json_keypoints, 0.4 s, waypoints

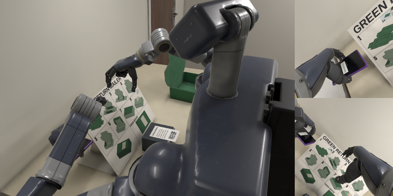R 437 -201 301, 19 7 -98, 92 34 21, 81, tips 15 -1 124, 24 94 125, 6 95 125, -10 40 66, -21 39 59. L 478 69 181, 0 0 -100, -100 0 0, 66, tips 15 -7 125, 23 -88 126, 6 -88 125, -10 -43 56, -22 -42 51. Base. Camera -31 488 742, 39 -76 -51, -89 -45 -2
{"right": {"points": [414.1, -209.4, 418.7, 391.2, -217.6, 290.9, 483.6, -183.9, 311.7], "thumb": [14.6, -1.0, 124.1], "index": [23.5, 94.4, 125.3], "middle": [6.3, 94.6, 125.1], "ring": [-9.7, 40.1, 66.0], "little": [-21.5, 39.4, 59.2]}, "left": {"points": [478.1, 68.9, 301.3, 435.4, 69.2, 181.2, 521.5, 69.0, 181.4], "thumb": [14.9, -6.6, 124.6], "index": [23.2, -87.7, 125.5], "middle": [6.1, -87.8, 125.1], "ring": [-9.9, -43.1, 55.7], "little": [-21.8, -41.7, 50.6]}, "base": [0.0, 0.0, 0.000]}

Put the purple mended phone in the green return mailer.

{"right": {"points": [413.6, -209.5, 418.8, 390.6, -217.7, 291.0, 483.0, -184.0, 311.8], "thumb": [14.7, -0.9, 124.2], "index": [23.5, 94.6, 125.3], "middle": [6.2, 94.8, 125.0], "ring": [-9.8, 40.6, 66.5], "little": [-21.0, 39.5, 58.3]}, "left": {"points": [477.5, 68.5, 387.9, 442.0, 68.9, 267.9, 513.3, 68.6, 268.0], "thumb": [16.3, -36.8, 120.6], "index": [22.4, -72.9, 124.7], "middle": [5.5, -71.9, 122.2], "ring": [-10.0, -43.4, 55.5], "little": [-21.1, -40.9, 51.0]}, "base": [-0.1, -0.1, 0.000]}
